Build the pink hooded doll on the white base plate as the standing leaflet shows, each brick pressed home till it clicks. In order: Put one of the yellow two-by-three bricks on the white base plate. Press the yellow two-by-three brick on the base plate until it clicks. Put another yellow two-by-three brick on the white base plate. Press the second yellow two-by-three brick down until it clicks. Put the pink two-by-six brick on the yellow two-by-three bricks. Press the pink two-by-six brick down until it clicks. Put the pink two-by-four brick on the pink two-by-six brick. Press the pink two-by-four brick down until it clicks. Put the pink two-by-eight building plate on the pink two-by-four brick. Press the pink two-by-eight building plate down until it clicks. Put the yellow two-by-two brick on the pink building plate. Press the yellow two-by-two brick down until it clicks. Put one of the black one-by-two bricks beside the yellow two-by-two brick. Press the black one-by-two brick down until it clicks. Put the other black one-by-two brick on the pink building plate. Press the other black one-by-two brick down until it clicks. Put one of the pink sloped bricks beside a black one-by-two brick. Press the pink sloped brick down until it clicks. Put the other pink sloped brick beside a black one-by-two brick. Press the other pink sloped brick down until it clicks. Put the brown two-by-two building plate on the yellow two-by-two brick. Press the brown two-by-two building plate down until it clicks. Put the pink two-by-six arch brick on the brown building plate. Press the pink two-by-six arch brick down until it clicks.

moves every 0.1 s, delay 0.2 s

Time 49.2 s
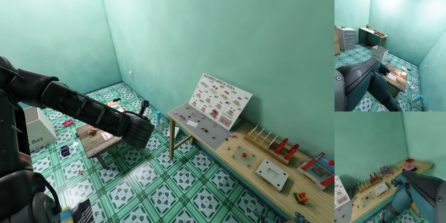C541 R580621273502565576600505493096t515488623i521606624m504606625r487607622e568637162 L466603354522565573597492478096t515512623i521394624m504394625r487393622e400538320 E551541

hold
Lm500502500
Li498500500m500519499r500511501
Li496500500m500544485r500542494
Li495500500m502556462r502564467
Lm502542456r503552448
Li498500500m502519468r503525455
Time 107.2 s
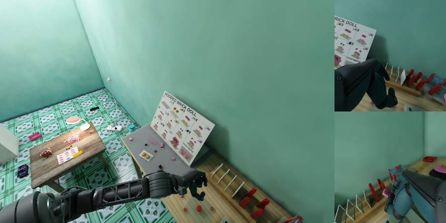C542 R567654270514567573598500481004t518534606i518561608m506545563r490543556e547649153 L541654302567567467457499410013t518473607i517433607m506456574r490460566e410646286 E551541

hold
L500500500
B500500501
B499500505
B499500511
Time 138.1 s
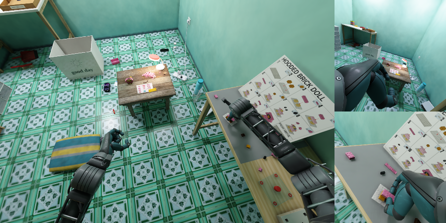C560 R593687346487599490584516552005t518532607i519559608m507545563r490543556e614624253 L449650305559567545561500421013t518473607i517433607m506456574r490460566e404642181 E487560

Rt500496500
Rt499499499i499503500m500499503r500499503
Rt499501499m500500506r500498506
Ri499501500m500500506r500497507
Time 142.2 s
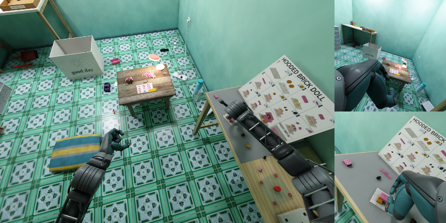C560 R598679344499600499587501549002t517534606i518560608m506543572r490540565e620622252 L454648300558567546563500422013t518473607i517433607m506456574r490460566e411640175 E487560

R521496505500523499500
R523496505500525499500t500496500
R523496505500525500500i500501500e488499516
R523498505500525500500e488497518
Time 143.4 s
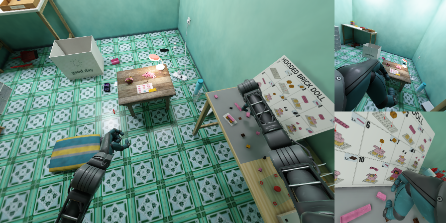C560 R624679350499600500590500456015t518526606i517568608m506543574r490540566e603619271 L454648300558567547563500422013t518473607i517433607m506456574r490460566e411640175 E487560

hold
hold
R500500500
R501501499
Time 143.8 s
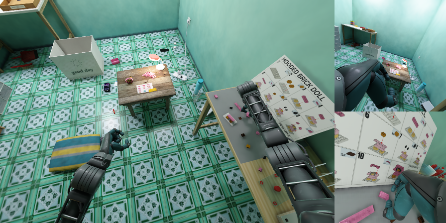C560 R624682350500600500589500455015t517526606i517568608m506543574r490540566e602619272 L454647300558567546563500422013t518473607i517433607m506456574r490460566e411640175 E487560

R502503499
R503506500
R503509499
R503511499
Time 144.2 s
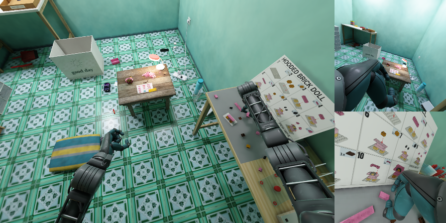C560 R625684350500600500589500455015t517526606i517568608m506543574r490540566e602620272 L454648300558567546563500422013t518473607i517433607m506456574r490460566e411640175 E487560

R502511499
R500510500
R499508500
R500506500
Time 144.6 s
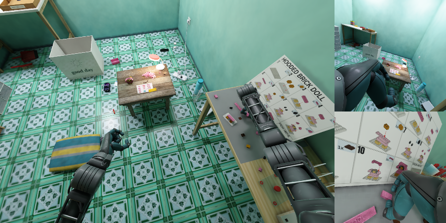C560 R625688350500600500589500455015t517526606i517568608m506543574r490540566e600620272 L454648300558567546563500422013t518473607i517433607m506456574r490460566e411640175 E487560

hold
hold
hold
R500502499
hold
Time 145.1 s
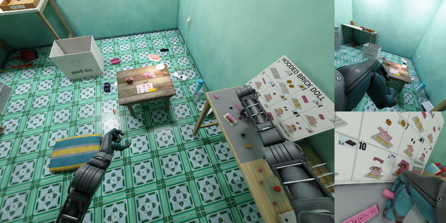C560 R625690350500600500589500455015t517526606i517568608m506543574r490540566e600620272 L454648300558567546563500422013t518473607i517433607m506456574r490460566e411640175 E487560

hold
R500502499500501500500t500505500i500496501
hold
R499502500500500500500i500496501
Ri500495500
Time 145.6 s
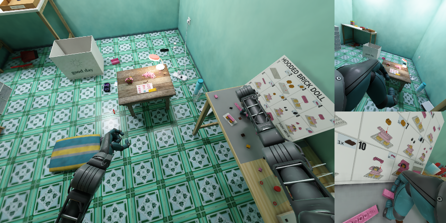C560 R626690350500600500589500455012t517527606i517566607m506543574r490540566e600620272 L454648300558567546563500422013t518473607i517433607m506456574r490460566e411640175 E487560

Rt500501500
Rt500502500i501495500
Rt500502500i500496500
Rt500503500i500496500
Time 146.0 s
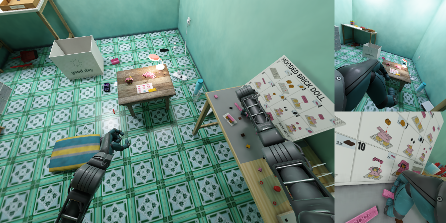C560 R628694354501600500589500454007t517531606i518563607m507543574r490540566e601625277 L455652306558567546562500421013t518473607i517433607m506456574r490460566e411644182 E487560

Rt500499500i500500501
Rt500501499i500498499m500500499
Rt501504498i501495498m500500497r500500497
Rt501506497i501494497
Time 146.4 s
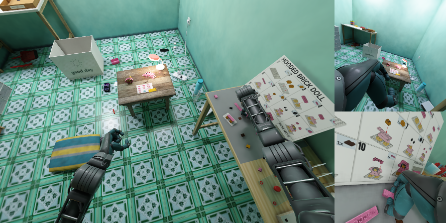C560 R626690350501600500589500455005t517532606i518561608m507543574r490540566e600620272 L454648300558567546563500422013t518473607i517433607m506456574r490460566e411640175 E487560

Rm500500497r500500497
Rt500505498i501493498m500500497r500500497
Rm500500497
Rm500500497r500500497
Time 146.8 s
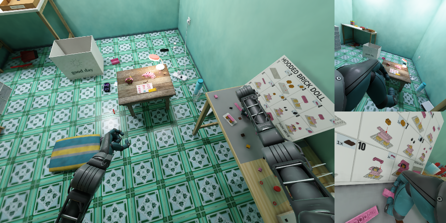C560 R626690350501600500589500455003t518533605i518561607m507543571r490540563e599620273 L454648300558567546563500422013t518473607i517433607m506456574r490460566e411640175 E487560

Rt500506498m500500497r500500497
R498501500m500500497
R498496500i501492497m500500497r500501497
R498489499500499500500
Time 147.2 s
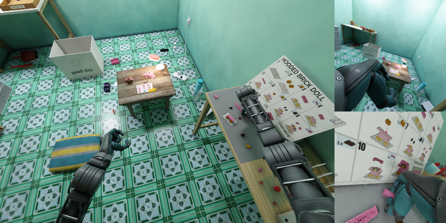C560 R626690350501600500589499455003t518534606i518561607m507543567r490540559e600620272 L454648300558567546563500422013t518473607i517433607m506456574r490460566e411640175 E487560

R495483499500495500500m500501498
R490480497500489500500m500501498r500501499
R483483495500483499500
R478487494500478499500e521505478
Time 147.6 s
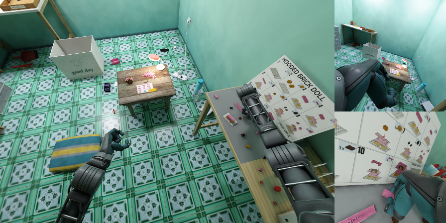C560 R624684349500600500592500460004t518533606i518560608m507544564r490541556e604621268 L454648300558567546563500422013t518473607i517433607m506456574r490460566e411640175 E487560

R475489494500476499500
R475489494500475499500
R475491493500475499500
R475492493500475499500
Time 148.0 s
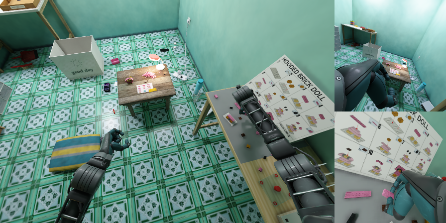C560 R611680348502600501599498489004t518533606i518560608m507544563r490542556e607625261 L449650305559567545561500421013t518473607i517433607m506456574r490460566e404642181 E487560

R475493494500475499500
R476495494500476499500
R479502495499480499500
R484509496499484499500e508496494
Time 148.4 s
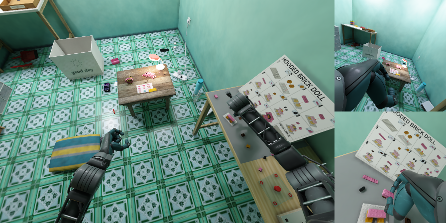C561 R602676343504600502596496528004t518533606i518560608m507544563r490542556e617623252 L452648302559567546562500421013t518473607i517433607m506456574r490460566e408641177 E487560

R491513498500491500500
R497513499
R500508500
R500503501500500500500
